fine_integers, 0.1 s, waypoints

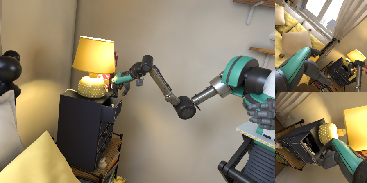R 488 -536 412, -32 -38 -87, 77 -64 -1, 8, tips 15 31 124, 15 64 125, 7 43 74, -10 40 65, -21 39 59. L 421 58 570, 4 -94 -33, -100 -5 2, 96, tips 15 12 123, 21 -106 124, 4 -106 125, -13 -107 122, -28 -104 102. Camera 1033 268 701, -61 -75 -26, -79 59 17
48767,-53647,41175,25751,12175,-6838,786,1531,3079,12391,1507,6439,12538,655,4292,7355,-1010,3981,6541,-2103,3900,5939,42123,5804,56975,15030,-13997,10464,9600,1507,1196,12310,2111,-10563,12425,398,-10617,12531,-1256,-10691,12153,-2813,-10437,10222

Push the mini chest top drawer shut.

47571,-54257,41775,27895,12140,-3425,818,1536,3056,12394,1499,6368,12533,640,4351,7293,-1015,3988,6596,-2142,3934,5934,42051,5850,57005,15034,-14003,10467,9600,1504,1195,12310,2112,-10563,12425,398,-10616,12531,-1257,-10692,12153,-2814,-10436,10222
